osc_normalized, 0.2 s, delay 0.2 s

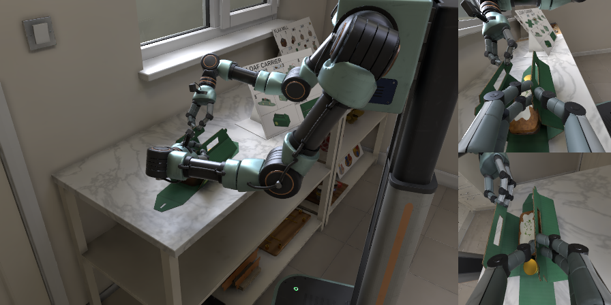R 547 -127 141, -3 71 -71, 95 -21 -25, 0, tips 0 -2 144, 12 10 144, -12 15 145. L 489 15 136, -11 -93 -36, -94 21 -26, 0, tips 0 7 145, 12 -11 147, -12 -3 145. Base. Camera 105 983 748, 25 -82 -51, -96 -29 1

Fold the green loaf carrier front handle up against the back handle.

[-0.013, 0.002, -0.049, 0.033, 0.154, 0.002, 1.00, 0.000, 0.000, 0.000, 0.000, 0.000, 0.000, 0.000, 0.000, 0.000, 0.021, -0.002, -0.043, -0.027, -0.130, 0.004, 1.00, 0.000, 0.000, 0.000, 0.000, 0.000, 0.000, 0.000, 0.000, 0.000, 0.000, 0.000, 0.000]
